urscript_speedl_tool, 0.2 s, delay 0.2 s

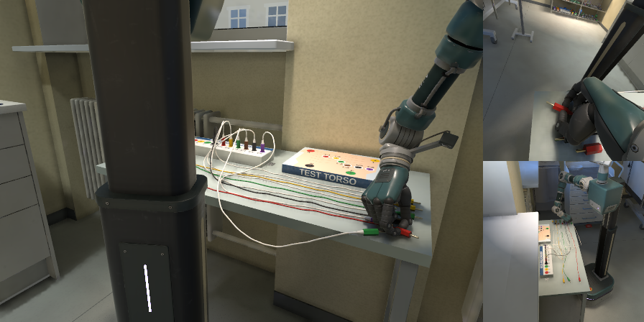R 320 337 531, 21 93 -30, -82 0 -57, 0, tips 18 36 105, 18 57 108, 7 45 63, -10 43 56, -22 42 51. Base. Camera 338, 0 32 95, 100 -1 0

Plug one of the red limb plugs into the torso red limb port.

speedl(in_tool([-0.140, -0.073, -0.155, 0.03, -0.78, 0.07]), a=5)
rq_move(255)
set_thumb([0.002, -0.024, 0.010])
set_index([0.000, 0.016, 0.010])
set_middle([0.000, 0.000, 0.000])
set_ring([0.000, 0.000, 0.000])
set_little([0.000, 0.000, 0.000])
set_base([0.000, 0.000, 0.00])
